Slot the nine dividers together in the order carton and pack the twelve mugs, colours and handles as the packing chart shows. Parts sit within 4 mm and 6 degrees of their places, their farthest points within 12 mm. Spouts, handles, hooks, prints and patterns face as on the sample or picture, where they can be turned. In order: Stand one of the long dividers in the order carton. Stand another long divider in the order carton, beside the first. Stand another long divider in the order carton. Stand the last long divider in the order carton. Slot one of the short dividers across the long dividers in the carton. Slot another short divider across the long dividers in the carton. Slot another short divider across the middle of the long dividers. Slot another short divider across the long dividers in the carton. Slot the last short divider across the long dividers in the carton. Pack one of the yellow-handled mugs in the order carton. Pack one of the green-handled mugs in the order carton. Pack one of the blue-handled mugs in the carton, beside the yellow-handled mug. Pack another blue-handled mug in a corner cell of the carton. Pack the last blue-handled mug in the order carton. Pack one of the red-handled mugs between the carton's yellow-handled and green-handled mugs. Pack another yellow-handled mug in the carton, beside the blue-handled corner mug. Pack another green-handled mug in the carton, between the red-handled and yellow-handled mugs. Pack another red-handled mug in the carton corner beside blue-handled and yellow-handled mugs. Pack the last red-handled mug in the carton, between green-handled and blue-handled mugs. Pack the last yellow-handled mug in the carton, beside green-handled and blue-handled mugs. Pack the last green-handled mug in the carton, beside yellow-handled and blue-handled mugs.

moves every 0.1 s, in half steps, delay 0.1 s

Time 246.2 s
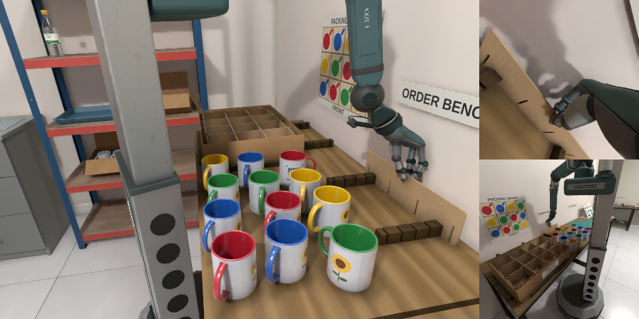C525 R604593413505596472599500517000t515538625i521553626m504553626e551456424

Rt506538478i498475486m501489493
hold
Ri496474486m501488494
R500492500t505536480
R500482500
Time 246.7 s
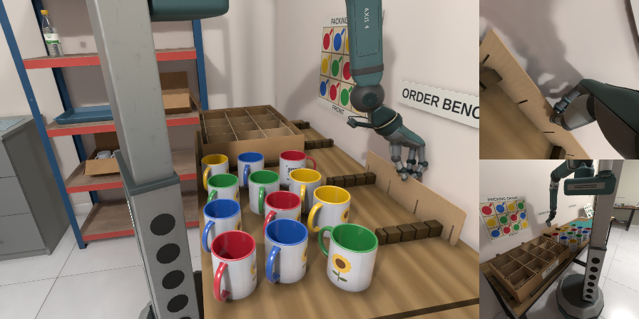C525 R604593413505596472599500516000t516540624i521552626m506552625e551456424

R500458500
R500434500
R500416500
R500410500
R500414500
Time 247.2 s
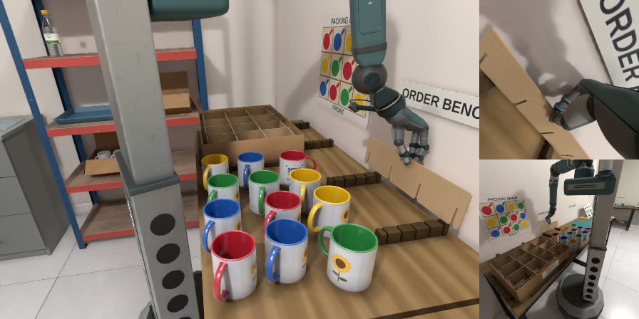C525 R604579413505596472599500517000t516540624i521551626m508552625e551443424

R500424500
R498446509500498503500
R495470524502496501500
R488488550500490500500
R480498575500486500500
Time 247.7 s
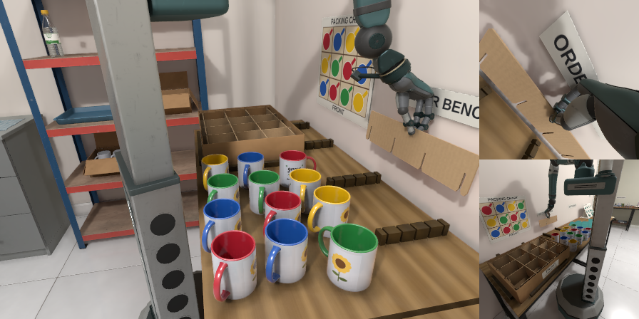C525 R603562417505596472598500519000t516540624i521551626m508552625e549425428

R473500590500482500500
R467500595500480500500
R463502594500480500500
R461502593501480498500
R461500590501482498500
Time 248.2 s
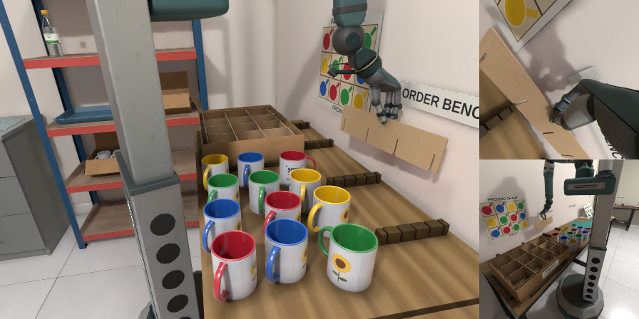C525 R594562441510596473593500536000t516540624i521551626m508552625e549423443

R459500586502482501500t505537480m497487493
R457500585502480501500
R456500582501480498500
R456500579501480498500
R454502578502480501500
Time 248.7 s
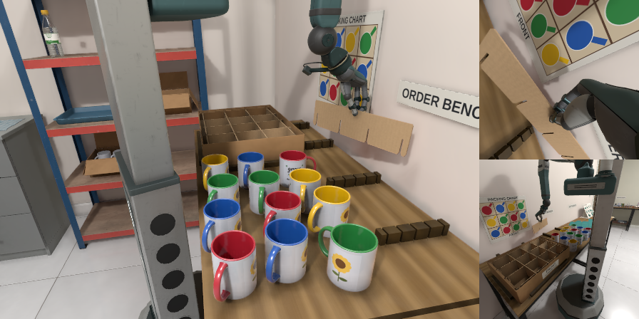C525 R584562461515596476586499551000t516540624i521551626m507552625e548423455

R455500574502480501500
R455500571501480498500
R455500571503480500500
R456502569502480501500
R456500569502480501500
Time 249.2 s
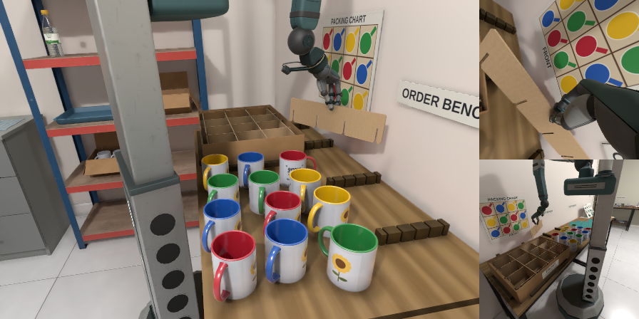C525 R572562481520596480575498566000t516540624i521551626m507552625e544423470

R456500569502480501500
R457500568503480500500
R458500566503480500500
R460500567502480501500
R460500567502480501500t506537479
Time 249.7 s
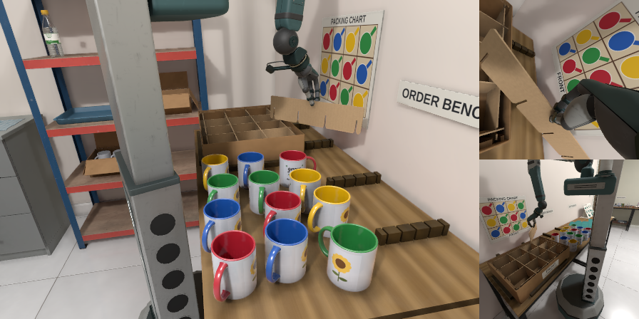C525 R559562500524596485560498580000t516540624i521551626m507552625e535423487

R459500569502480501500
R459500569503480500500
R459500569503480500500
R458500571502480501500
R456500572502480501500
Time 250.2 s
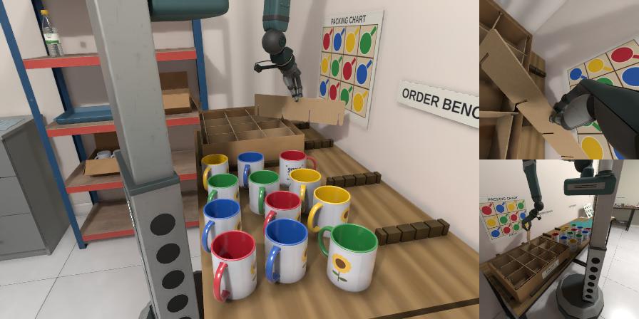C525 R548562519526596490544497590000t516540624i521551626m507552625e525423499

R457500575502480501500
R454500575502480501500
R453500577502480501500
R448500576502480501500
R447500578503480500500
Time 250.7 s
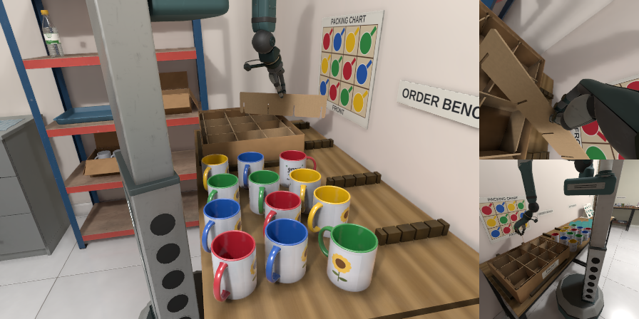C525 R536562539527596496527497596000t516540624i521551626m507552625e513424509

R444500578502480501500
R442500579502480501500
R439500579502480501500
R433500580502480501500
R430498580502480501500
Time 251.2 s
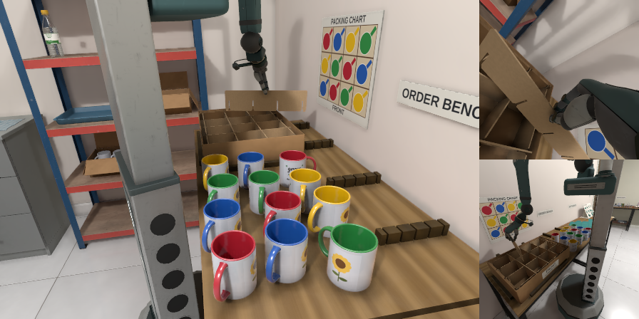C525 R523562558528596501511496599000t516540624i521551626m507552625e503425515

R426498580502480501500
R420500578502480501500
R417500575502480501500
R420500568502482501500
R427498558502484501500
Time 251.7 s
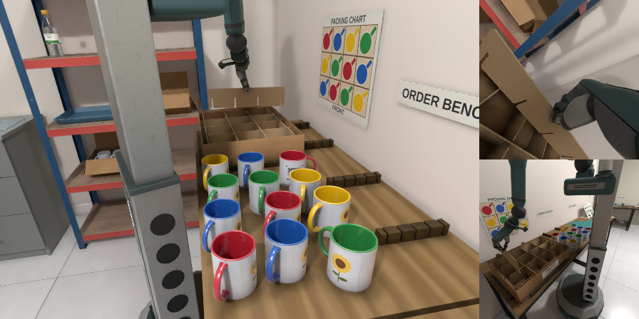C525 R500562582527596507490496599000t516540624i521551626m507552625e485429522

R449498539502490501500
R470500520502494501500
R487500508
hold
hold
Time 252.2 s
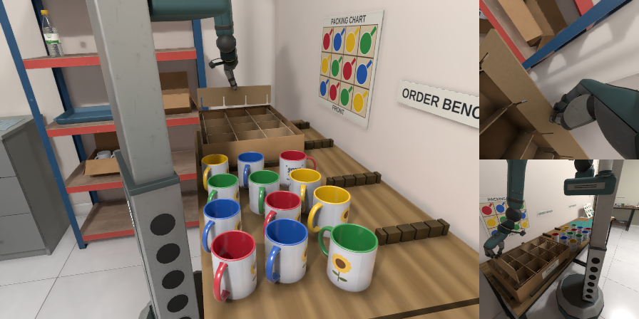C525 R491562589526596509483495598000t516540624i521551626m507552625e481431524

hold
R500508500504498498500
R498518499507498498500
R498520499504498498500
R500518500503498500500
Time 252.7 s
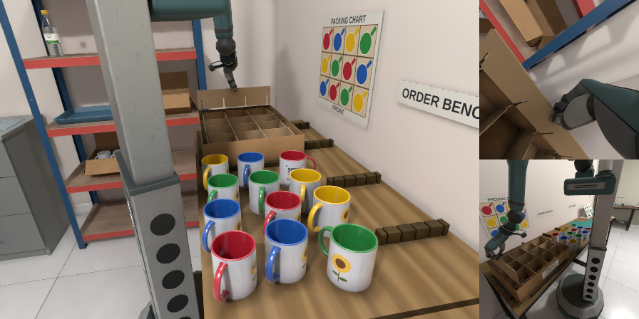C525 R490565589527596512482492598000t516540624i521551626m507552625e481433524

R500526500503500500500
R500540500
R500552500
R500554500
R501546498t507537479i496475486
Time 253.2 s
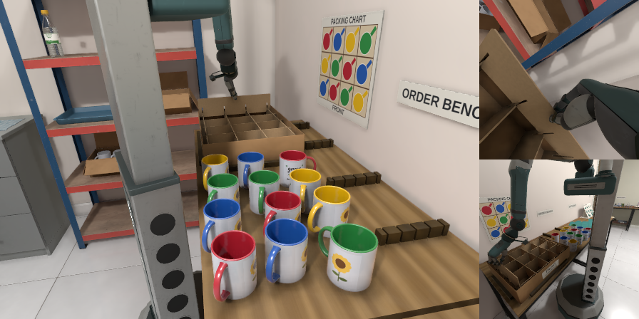C525 R491577589527595513482491598000t516540624i521551626m507552625e481445525

R500534500
R500526500498498499500
R498520499
R498512499i496476487
hold
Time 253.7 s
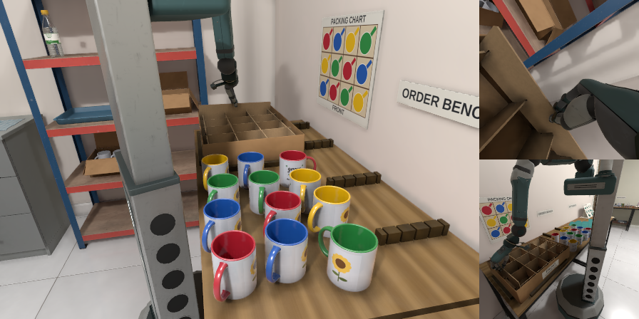C525 R491583589527595513481492598000t516540624i522551626m507552625e481451525

hold
hold
R497508498500496497500i496475486
R497514498502494494500
R497524498
R497530498
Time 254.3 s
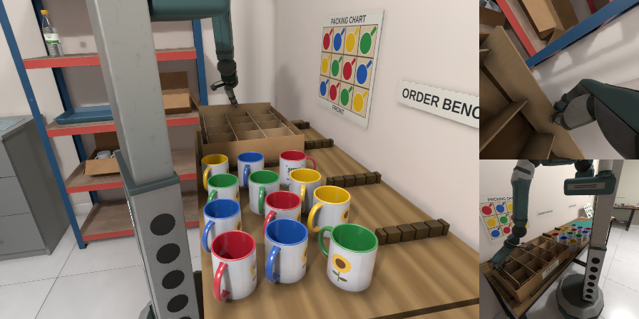C525 R491584589529594515479491597000t516540624i522551626m507552625e481453525

R497524498i496476487
hold
hold
hold
R500496497t505529486i497481491m498490495
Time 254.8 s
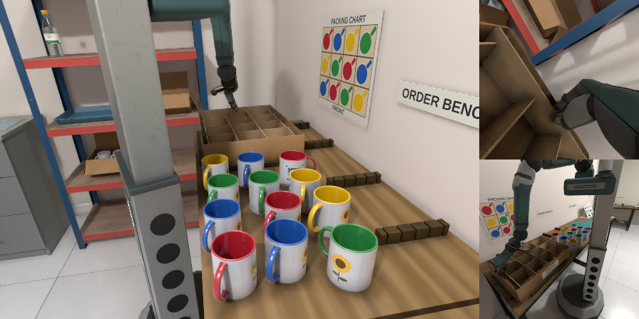C525 R490588589529594515478492597000t517540624i522551626m507552625e480456525

R501494496t502510497i499493498m499497499
R501494496t500499500i500501500m501501500
Rt500497500i500503500m502503500
Rt500495500i500507501m501505500
R501498498t500496500i500507499m500506500
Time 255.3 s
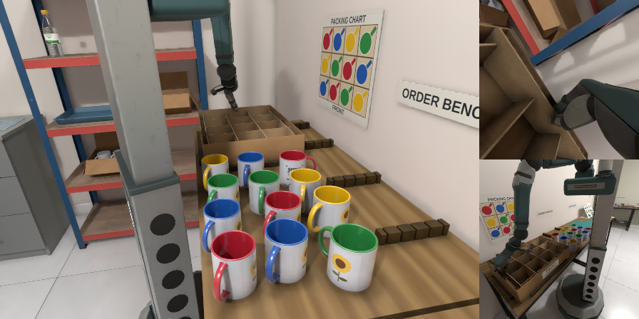C525 R490587589529594515478492597002t516536625i522552626m507554626e480455525

Rt499496500i500509498m499504500
Rt499499500i500507499m498502500
Rt499501500i499503500
hold
hold
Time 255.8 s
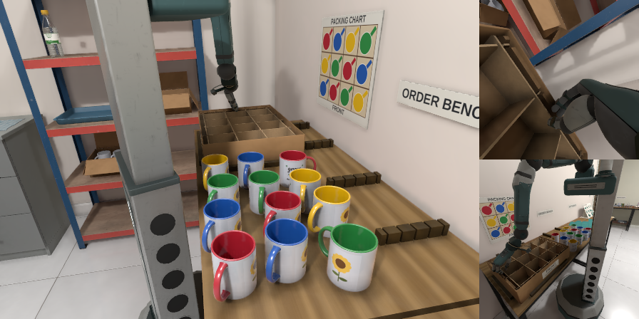C525 R490587588530594515479492597011t515533625i521560625m505559626e481455525

R500482500t500498500i500502500m499503500
R501468498i500503500
R505472486500502500500i500502500
R511484476
R509500482
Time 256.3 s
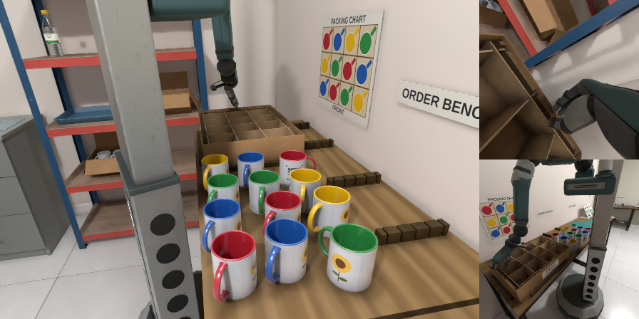C525 R491582587530594515479491597015t515532625i521562625m504562626e481449525

R505510494
R501518498
R500518500
R500520500
R498520499
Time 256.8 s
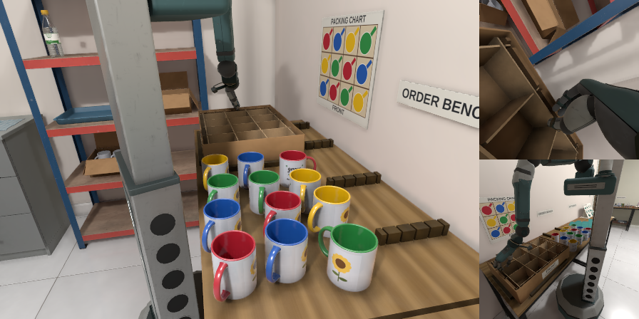C525 R492585585530594514480492598015t515532625i521562625m504562626e482452525

R500516500
hold
R501498498
R501488498
R500474500
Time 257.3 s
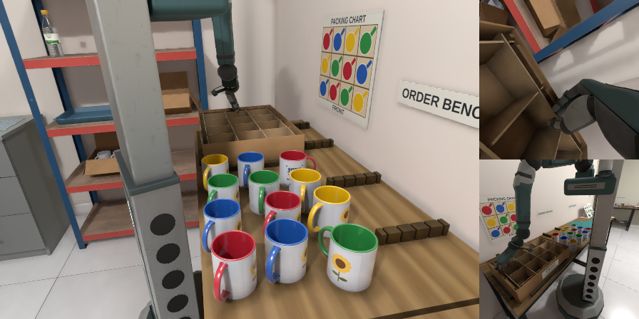C525 R492587585530594514480492598015t515532625i521562625m504562626e482454525

R500470500
R501480498
hold
hold
hold
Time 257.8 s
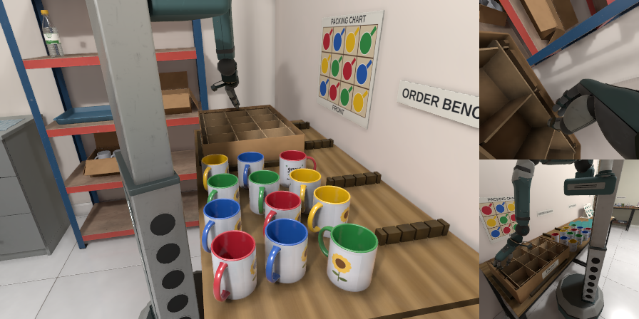C525 R492582585530594514480492598015t515532625i521562625m504562626e482449525

R500500500
hold
hold
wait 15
R505476494499502502500t500490500i500509500m500509500
R513458482499506504500t500479500i500521500m500520500
